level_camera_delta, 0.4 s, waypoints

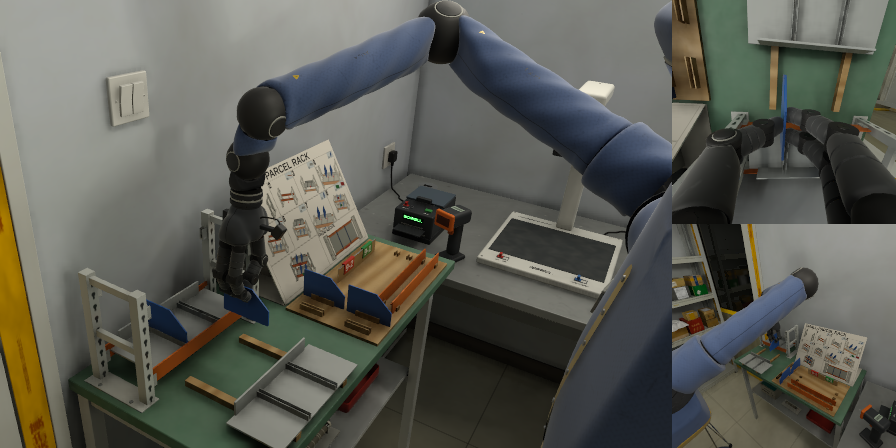R -143 633 986, -3 100 -7, -50 -8 -86, 0, tips 0 -10 176, 15 9 178, -15 9 177. Base. Camera 769, 3 44 90, 100 -6 0

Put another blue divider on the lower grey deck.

R425506525500500501500t500524487i500481490m500482491 B500500500
